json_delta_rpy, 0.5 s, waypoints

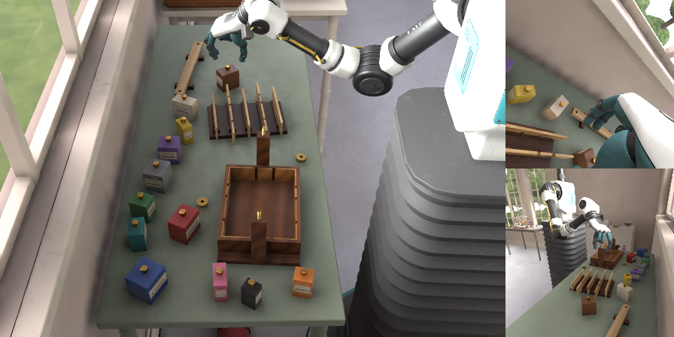R 528 -392 231, -3 -20 -98, 97 -22 1, 56, tips 15 11 124, 24 81 126, 6 83 125, -10 40 66, -21 39 60. Base. Camera 397 841 1030, 4 -71 -70, -100 -5 0

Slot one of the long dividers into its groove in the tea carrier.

{"arm": {"position": {"x": -0.6, "y": 1.8, "z": -140.8}, "rotation": {"roll": 11.0, "pitch": -4.3, "yaw": 21.8}, "grip": 0.22, "thumb": {"thumb_x": -0.1, "thumb_y": 16.9, "thumb_z": 0.1}, "index": {"index_x": 0.1, "index_y": -17.9, "index_z": 0.1}, "middle": {"middle_x": 0.0, "middle_y": -19.5, "middle_z": 0.1}, "ring": {"ring_x": -0.1, "ring_y": 0.3, "ring_z": -0.1}, "little": {"little_x": -0.3, "little_y": 0.2, "little_z": 0.6}}}
